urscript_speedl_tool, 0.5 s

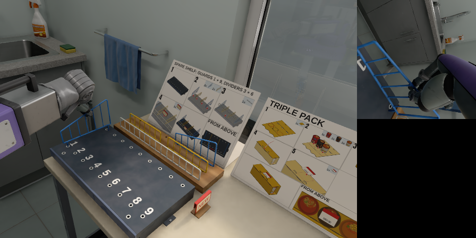R -280 483 778, 31 85 42, -79 -2 62, 0, tips 15 43 122, 24 54 121, 6 52 123, -9 30 73, -18 31 66. Base. Camera 1474, 4 53 85, 100 -8 0

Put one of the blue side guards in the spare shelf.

speedl(in_tool([0.004, -0.001, 0.007, 0.00, 0.00, 0.00]), a=5)
rq_move(255)
set_thumb([0.000, 0.000, 0.000])
set_index([0.000, 0.000, 0.000])
set_middle([0.000, 0.000, 0.000])
set_ring([0.000, 0.000, 0.000])
set_little([0.000, 0.000, 0.000])
set_base([0.000, 0.000, 0.000])
